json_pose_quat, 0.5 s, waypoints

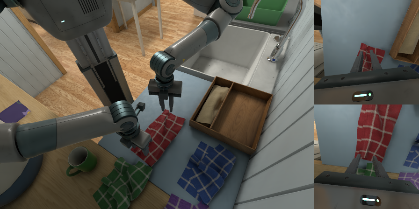R 533 -62 46, 0 0 -100, 92 39 0, 49. L 447 137 65, 0 0 -100, 70 71 0, 26. Base. Camera 802 -78 669, -54 25 -81, 55 83 -11
{"right": {"position": [0.533, -0.062, 0.046], "rotation": [0.001, -0.553, -0.833, -0.002], "gripper": 0.049}, "left": {"position": [0.447, 0.137, 0.065], "rotation": [0.001, 0.381, 0.925, -0.001], "gripper": 0.026}, "base": [0.000, 0.000, 0.000]}

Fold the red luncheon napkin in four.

{"left": {"position": [0.462, 0.143, 0.064], "rotation": [0.003, 0.072, 0.997, 0.000], "gripper": 0.028}}
